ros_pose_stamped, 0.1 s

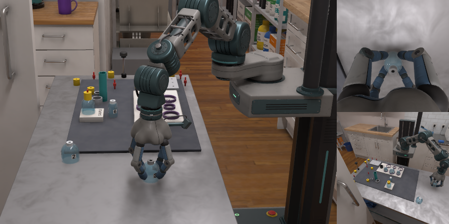R 479 482 30, 0 0 -100, 65 76 0, 41, tips 0 -30 157, 30 0 158, 0 30 157, -30 0 158. Camera 539 1809 743, -7 -92 -38, -100 7 2
pose: {position: {x: 0.4795, y: 0.4816, z: 0.0303}, orientation: {x: 0.348, y: 0.938, z: 0.002, w: 0.001}}
gripper: {position: 0.0410}
thumb: {thumb_x: 0.0000, thumb_y: -0.0295, thumb_z: 0.1570}
index: {index_x: 0.0302, index_y: 0.0000, index_z: 0.1576}
middle: {middle_x: 0.0000, middle_y: 0.0304, middle_z: 0.1573}
ring: {ring_x: -0.0297, ring_y: 0.0000, ring_z: 0.1578}

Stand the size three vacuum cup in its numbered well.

pose: {position: {x: 0.4789, y: 0.4799, z: 0.0341}, orientation: {x: 0.348, y: 0.938, z: 0.001, w: 0.001}}
gripper: {position: 0.0260}
thumb: {thumb_x: 0.0000, thumb_y: -0.0183, thumb_z: 0.1525}
index: {index_x: 0.0114, index_y: 0.0000, index_z: 0.1496}
middle: {middle_x: 0.0000, middle_y: 0.0122, middle_z: 0.1497}
ring: {ring_x: -0.0100, ring_y: 0.0000, ring_z: 0.1490}
